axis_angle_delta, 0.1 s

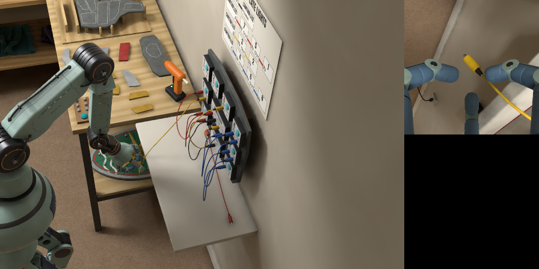R 422 134 757, 56 -3 -83, 83 -3 56, 34, tips 0 -25 133, 22 13 133, -21 13 133. Base. Camera 168 -1186 2425, 24 63 -74, 95 -31 5

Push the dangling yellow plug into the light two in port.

position: 1.2 0.3 -1.5; rotation: -0.36 -0.75 -0.55 3.6; gripper: 3.4; thumb: 0.0 0.0 0.0; index: 0.0 0.0 0.0; middle: 0.0 0.0 0.0
base: 0.0 0.0 0.0
